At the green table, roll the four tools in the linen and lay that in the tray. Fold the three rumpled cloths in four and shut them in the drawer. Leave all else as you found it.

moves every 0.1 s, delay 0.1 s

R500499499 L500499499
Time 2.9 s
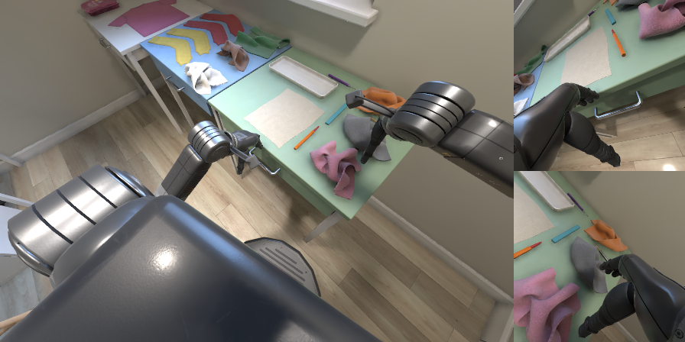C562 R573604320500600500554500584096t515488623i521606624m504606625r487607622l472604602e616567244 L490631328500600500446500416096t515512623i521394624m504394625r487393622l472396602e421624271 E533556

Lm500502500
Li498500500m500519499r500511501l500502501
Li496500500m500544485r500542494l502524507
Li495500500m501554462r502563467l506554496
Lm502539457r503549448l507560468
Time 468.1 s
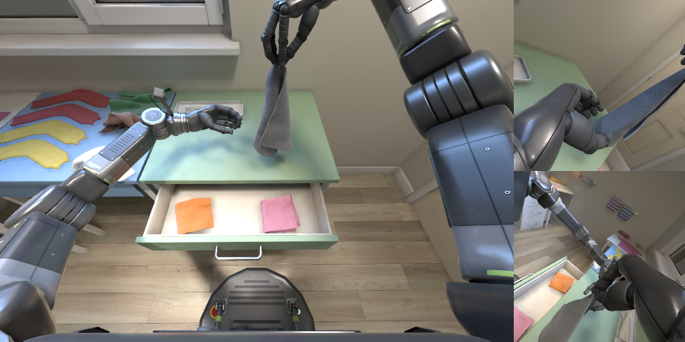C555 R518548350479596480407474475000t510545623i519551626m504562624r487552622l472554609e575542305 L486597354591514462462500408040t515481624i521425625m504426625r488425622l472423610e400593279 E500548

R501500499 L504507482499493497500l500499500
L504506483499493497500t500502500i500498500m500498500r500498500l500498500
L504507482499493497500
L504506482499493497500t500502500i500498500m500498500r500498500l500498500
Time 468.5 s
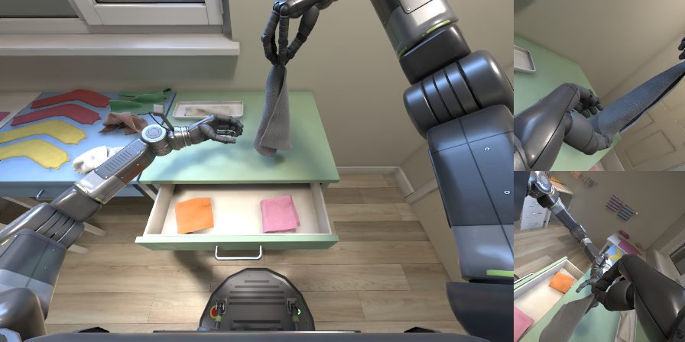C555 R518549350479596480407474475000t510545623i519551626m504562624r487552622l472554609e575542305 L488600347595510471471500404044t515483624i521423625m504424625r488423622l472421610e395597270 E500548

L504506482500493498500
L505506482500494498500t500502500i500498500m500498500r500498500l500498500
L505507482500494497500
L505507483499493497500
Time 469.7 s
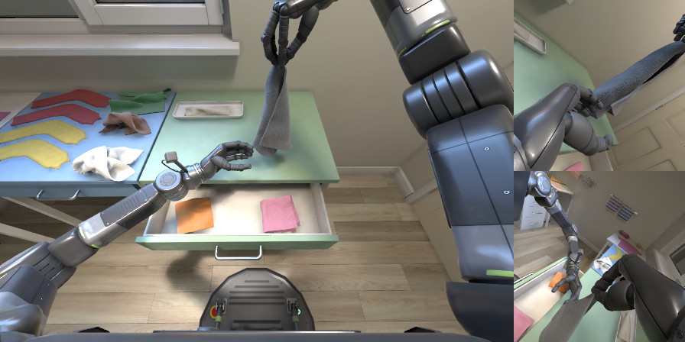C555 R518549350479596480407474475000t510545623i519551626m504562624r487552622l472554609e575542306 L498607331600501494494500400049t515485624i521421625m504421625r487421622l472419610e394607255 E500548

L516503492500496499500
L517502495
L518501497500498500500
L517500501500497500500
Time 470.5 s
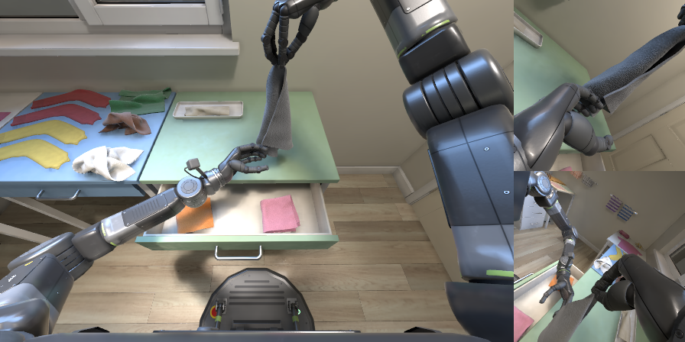C555 R518549350479596480407474475000t510545623i519551626m504562624r487552622l472554609e575542306 L509609334600500500500500400049t515485624i521421625m504421625r487421622l472419610e400608262 E500548

L500499515
L499498512
L500499510
L501499507
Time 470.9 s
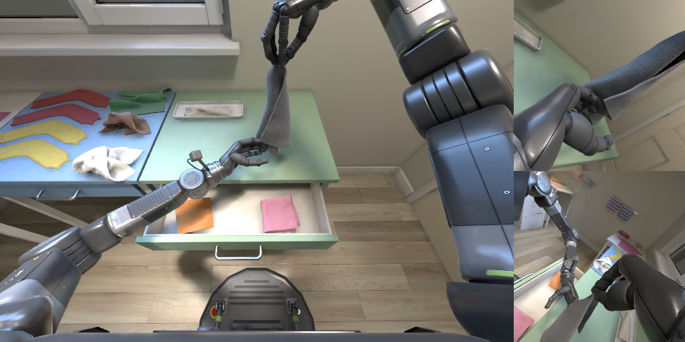C555 R518549350479596480407474475000t510545623i519551626m504562624r487552622l472554609e575542306 L509609339600500500500500400049t515485624i521421625m504421625r487421622l472419610e402609265 E500548

hold
hold
hold
hold
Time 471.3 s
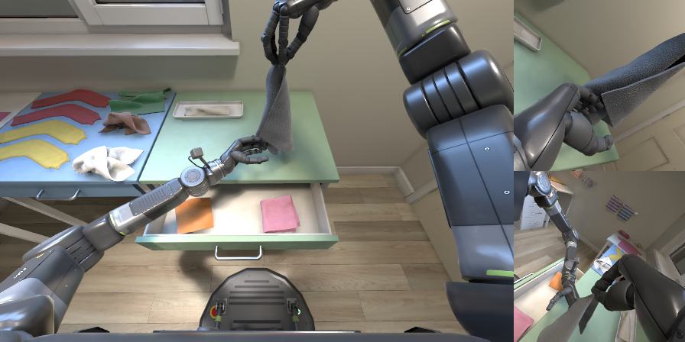C555 R518549350479596480407474475000t510545623i519551626m504562624r487552622l472554609e575542306 L509609340600500500500500400049t515485624i521421625m504421625r487421622l472419610e402609265 E500548

hold
hold
L499499499
hold
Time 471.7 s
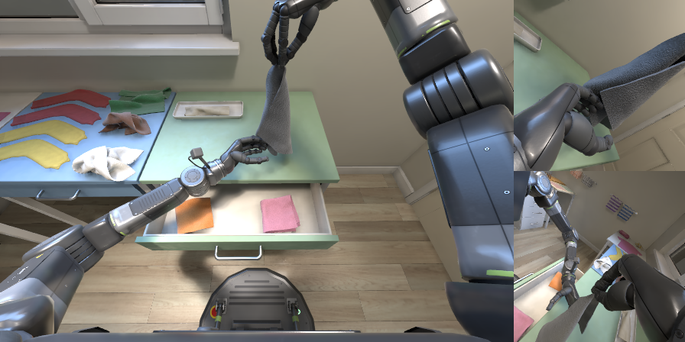C555 R518549350479596480407474475000t510545623i519551626m504562624r487552622l472554609e575542306 L509609340600500500500500400049t515485624i521421625m504421625r487421622l472419610e402609265 E500548

hold
hold
hold
hold
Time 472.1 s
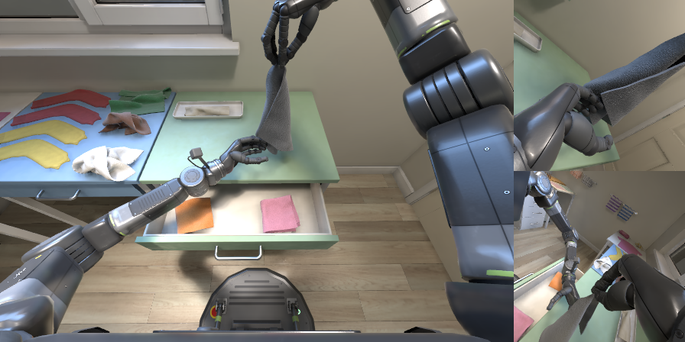C555 R518549350479596480407474475000t510545623i519551626m504562624r487552622l472554609e575542306 L509609340600500500500500400049t515485624i521421625m504421625r487421622l472419610e402609265 E500548

hold
hold
hold
hold
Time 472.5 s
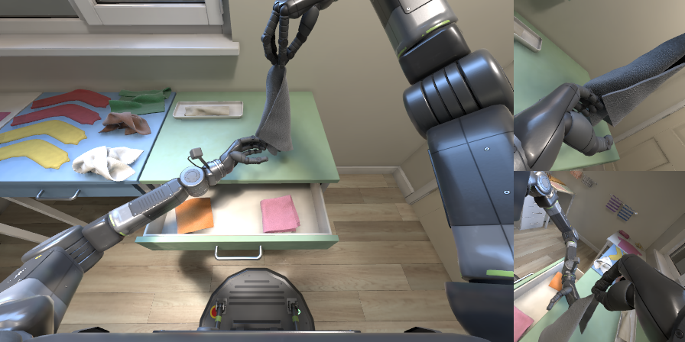C555 R518549350479596480407474475000t510545623i519551626m504562624r487552622l472554609e575542306 L509609340600500500500500400049t515485624i521421625m504421625r487421622l472419610e402609265 E500548

hold
hold
hold
hold
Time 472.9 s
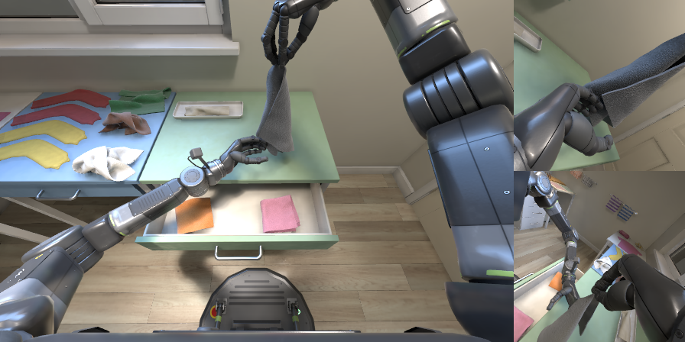C555 R518549350479596480407474475000t510545623i519551626m504562624r487552622l472554609e575542306 L509609340600500500500500400049t515485624i521421625m504421625r487421622l472419610e402609265 E500548

hold
hold
hold
hold
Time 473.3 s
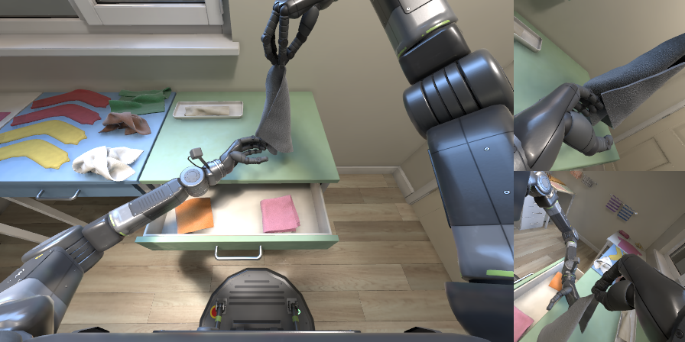C555 R518549350479596480407474475000t510545623i519551626m504562624r487552622l472554609e575542306 L509609340600500500500500400049t515485624i521421625m504421625r487421622l472419610e402609265 E500548

hold
hold
hold
hold
hold
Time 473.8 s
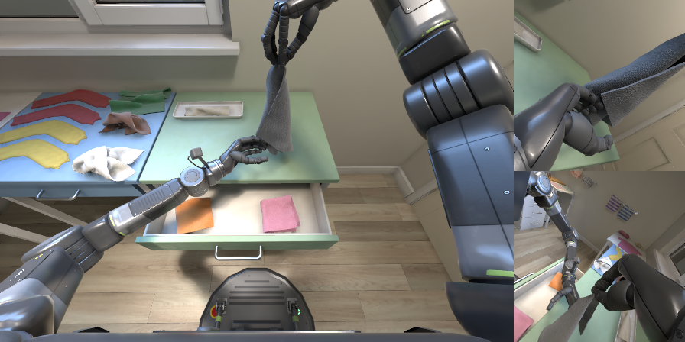C555 R518549350479596480407474475000t510545623i519551626m504562624r487552622l472554609e575542306 L509609340600500500500500400049t515485624i521421625m504421625r487421622l472419610e402609265 E500548

hold
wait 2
L500497500
L500495501
L501493501501501500500
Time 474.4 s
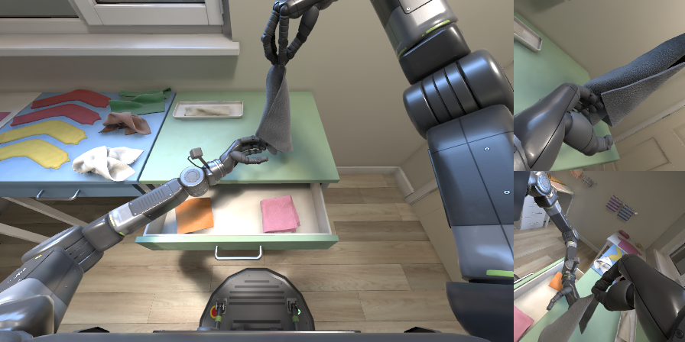C555 R518549350479596480407474475000t510545623i519551626m504562624r487552622l472554609e575542306 L509608341600500500500500400049t515485624i521421625m504421625r487421622l472419610e402608266 E500548

L501492500501502501500m500501500
L500491500500502501500
L499490501500503502500t500499500m500499500r500501500l500501500
L500491500500503502500i500501500m500501500
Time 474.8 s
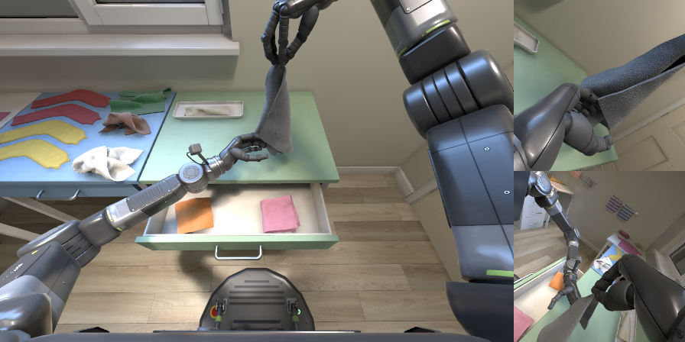C555 R518549350479596480407474475000t510545623i519551626m504562624r487552622l472554609e575542306 L509606341600501498498500400049t515485624i521421625m504421625r487421622l472419610e400604269 E500548

L499490501500503502500m500500501r500502500
L499491499500503502500t501495500i500503500m500501500r500505500l500505500
L499490499501504502500t501500500i500501500r500501500l500501500
L499491499501504502500t501500500m500502500
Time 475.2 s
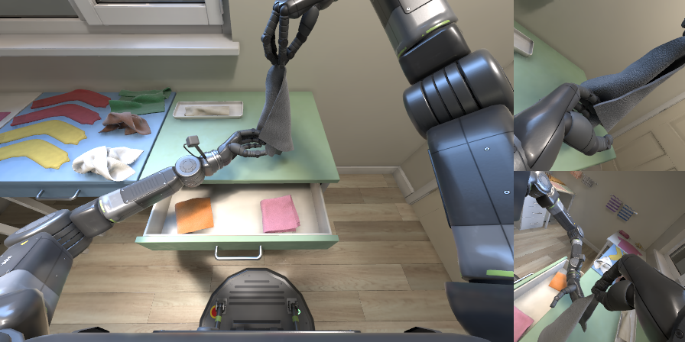C555 R518549350479596480407474475000t510545623i519551626m504562624r487552622l472554609e575542306 L508602341600504494494500400045t515482624i521423625m504422625r487424622l472422610e398599272 E500548

L499491500500503502500t500501500
L499492499500503502500
L500492499500503501500i500501500r500501500l500501500
L500494499500502501500
